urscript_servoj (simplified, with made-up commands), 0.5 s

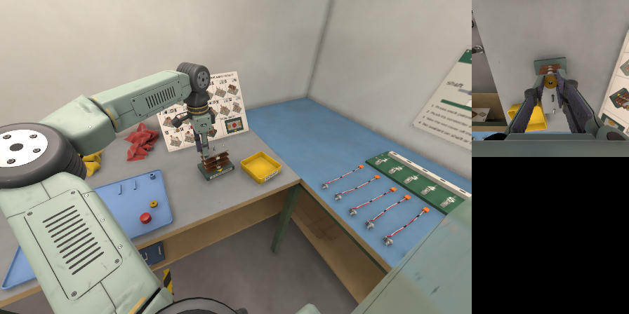R joints -25 113 88 89 67 92 -150, 720 -205 923, 0 0 -100, 100 -9 0, 22. Torso joints 580. Base. Camera 229 -44 1318, 65 -39 -65, -52 -86 0
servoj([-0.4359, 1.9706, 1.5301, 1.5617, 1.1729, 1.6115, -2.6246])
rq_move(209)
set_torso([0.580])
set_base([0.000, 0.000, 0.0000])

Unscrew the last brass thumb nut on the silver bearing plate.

servoj([-0.4259, 1.8577, 1.4169, 1.5591, 1.2821, 1.7213, -1.4401])
rq_move(177)
